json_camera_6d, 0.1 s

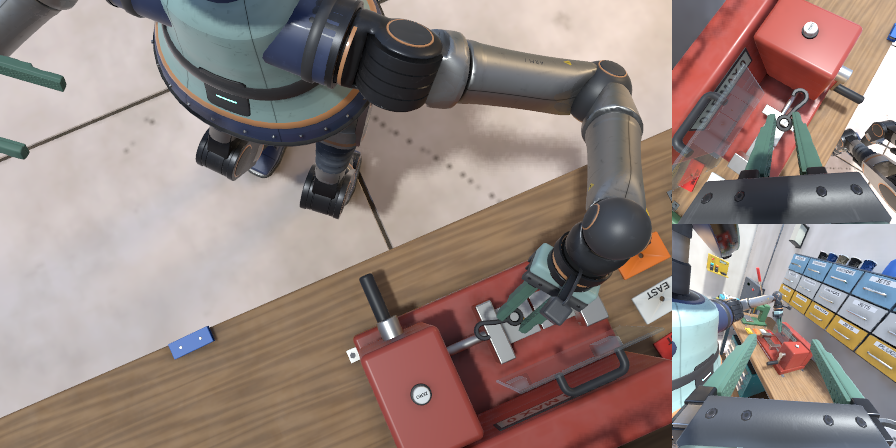R -321 -117 666, 96 28 2, -24 86 -44, 80. L 247 129 860, -25 54 80, -86 -50 8, 23. Camera 1964, -1 -12 -99
{"right": {"position": [-0.321, -0.117, 0.666], "rotation": [0.142, -0.422, -0.896, -0.237, 0.864, -0.444], "gripper": 0.080}, "left": {"position": [0.247, 0.129, 0.860], "rotation": [-0.444, 0.673, -0.592, -0.862, -0.502, 0.075], "gripper": 0.023}}

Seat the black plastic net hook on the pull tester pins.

{"right": {"position": [-0.321, -0.117, 0.666], "rotation": [0.142, -0.421, -0.896, -0.237, 0.864, -0.444], "gripper": 0.080}, "left": {"position": [0.288, 0.128, 0.895], "rotation": [-0.445, 0.675, -0.589, -0.862, -0.500, 0.079], "gripper": 0.018}}
